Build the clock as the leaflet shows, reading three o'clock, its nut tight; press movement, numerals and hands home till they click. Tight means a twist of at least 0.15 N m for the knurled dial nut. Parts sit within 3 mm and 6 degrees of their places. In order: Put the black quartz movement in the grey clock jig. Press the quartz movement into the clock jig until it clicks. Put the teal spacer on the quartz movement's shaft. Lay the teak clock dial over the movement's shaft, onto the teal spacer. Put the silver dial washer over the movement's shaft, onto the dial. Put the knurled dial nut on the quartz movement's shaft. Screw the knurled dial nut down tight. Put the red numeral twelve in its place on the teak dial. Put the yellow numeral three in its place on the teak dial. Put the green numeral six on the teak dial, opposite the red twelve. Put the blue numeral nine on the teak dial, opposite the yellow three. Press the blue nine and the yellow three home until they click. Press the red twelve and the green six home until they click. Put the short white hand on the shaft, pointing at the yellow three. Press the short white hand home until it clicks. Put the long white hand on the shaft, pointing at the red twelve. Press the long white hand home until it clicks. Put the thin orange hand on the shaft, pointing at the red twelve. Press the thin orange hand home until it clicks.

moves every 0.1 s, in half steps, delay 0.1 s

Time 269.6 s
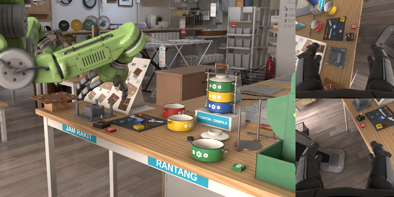C513 R466559533461570559588511546126t518426647i518574647m482574647r482426647e421531467 L418558634564577493446539425126t518574647i518426647m482426647r482574647e390528564

R498500499 L498498499
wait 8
R501500498 L504500498
R511502495498504499500t500506500i500494500m500494500r500506500 L523500499498498499500
R523508492497506498500t500512500i500489500m500489500r500511500e502500501 L547502500496496499500e502520501
R537514490495510496500t500511500i500489500m500489500r500511500 L576502498494496498500
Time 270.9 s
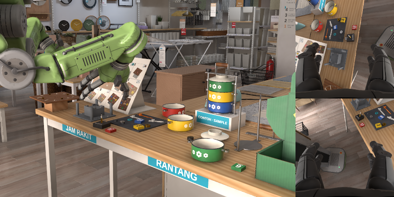C513 R468559532462571560589510544124t518430647i518570647m482570647r482430647e421531468 L421559634564577493447538425126t518574647i518426647m482426647r482574647e390529564

R547518487494514495500t500509499i500490499m500490499r500510499 L598504497492494497500
R551518485493514493500t500506500i500489500m500489500r500511500 L606502497491494496500
R552520483493514493500t500505500i500489500m500489500r500511500 L607502498491494496500
R552520483492516494500t500505500i500488500m500488500r500512500 L607502498491494496500
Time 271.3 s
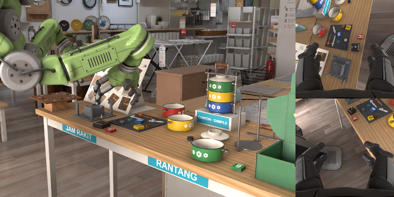C513 R479563529471575559593509535097t518442647i518555647m482555647r482445647e425532469 L443560634565575491450534420126t518574647i518426647m482426647r482574647e391533565

R551520485492516494500t500507500i500489498m500489498r500511498 L607504498491492496500
R551518485494516495500t500508500i500489493m500489493r500511493 L606504497492492497500
R552518483497520498500t500508500i500488487m500488487r500512487 L606502497492494497500
R552518483500522497500t500509497i500488486m500488486r500512486 L605502494491494496500
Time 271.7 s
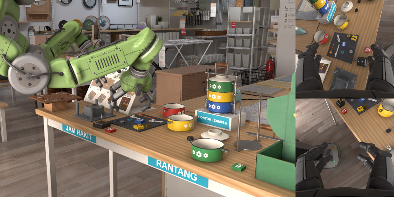C513 R490568526480579559597508523074t518451647i518540642m482540642r482460642e430534470 L466561633567574489454528416126t518574647i518426647m482426647r482574647e394535571

R551518485501522496500t500509494i500489491m500489491r500511491 L603502491491492496500
R549518484501522496500t500509490i500489496m500489496r500511496 L592504478490492497500
R548518481500522497500t500511487i500490499m500490499r500510499 L581504463488492496500
R545520476500522497500t500511490i500494499m500494499r500506499 L571502443486492495500
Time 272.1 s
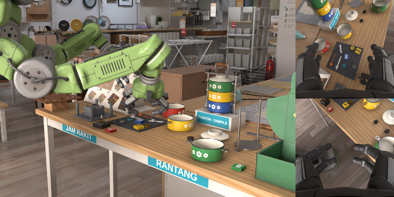C513 R502572523491579561600506507047t518463639i518526631m482526631r482474631e433537470 L488562630569571486459522411126t518574647i518426647m482426647r482574647e401535578

R540520472500524497500t500508495i500496500m500496500r500504500 L560504427484490495500
R535520466501526496500t500507498 L552506414482490497500
R528520461501528496500t500507499 L547506408482492497500
R522522456500528497500t500504498i500497498m500497498r500503498 L545506407484492495500
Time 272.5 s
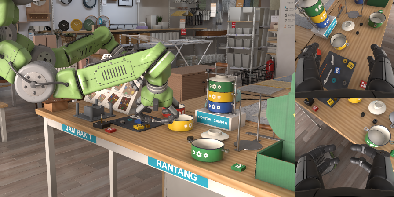C513 R512577517504578562599504489030t518475631i518521631m482521631r482479631e434539470 L502563614571568482466512407126t518574647i518426647m482426647r482574647e403536574

R520524452498528496500t500509496i500487493m500487493r500513493 L543508410482492497500
R518526451501528496500t500503500i500499500m500499500r500501500 L535506427487494498500
R518524451504528495500t500504499i500494498m500494498r500506498 L526504447491496499500
R516524450509524494500t500498502i500507503m500507503r500493503 L513502472494498498500
